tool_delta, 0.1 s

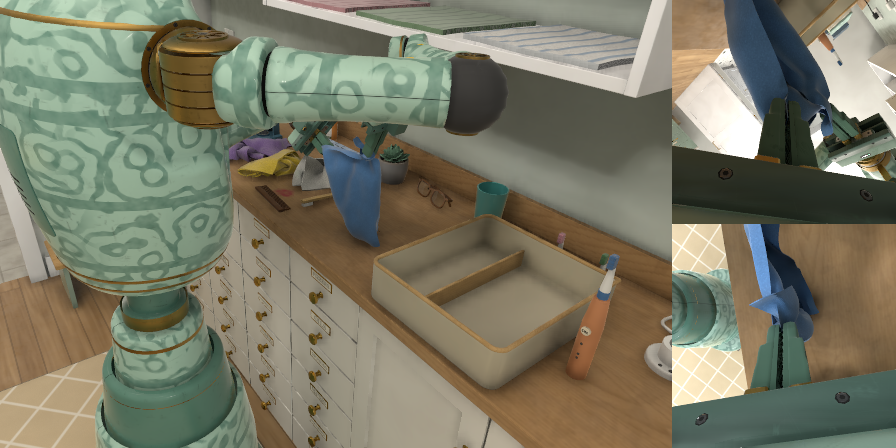R 80 375 964, -24 91 34, 77 -4 64, 2. L 2 435 1079, 48 29 -83, 62 -78 8, 2. Base. Camera 600, 2 49 87, 100 -3 0

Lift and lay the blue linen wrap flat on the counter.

R500500500500500500499 L499500494500500500501 B500500500
